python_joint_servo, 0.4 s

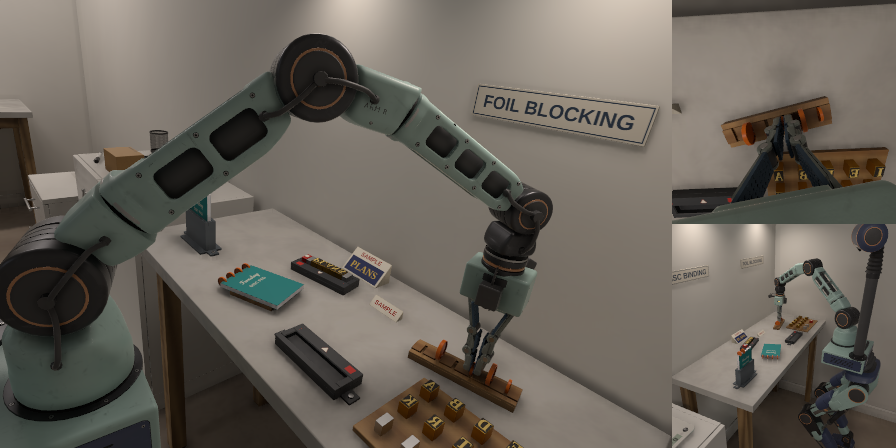R joints 17 44 -8 76 6 60 -43, 582 -224 43, 0 0 -100, 29 -96 0, 4. Torso joints 260. Base. Camera 13 -504 491, 59 72 -37, 80 -60 10
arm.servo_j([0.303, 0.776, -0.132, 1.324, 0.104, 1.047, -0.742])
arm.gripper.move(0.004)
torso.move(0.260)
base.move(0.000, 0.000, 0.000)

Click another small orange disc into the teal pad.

arm.servo_j([0.302, 0.764, -0.133, 1.318, 0.102, 1.065, -0.741])
arm.gripper.move(0.000)
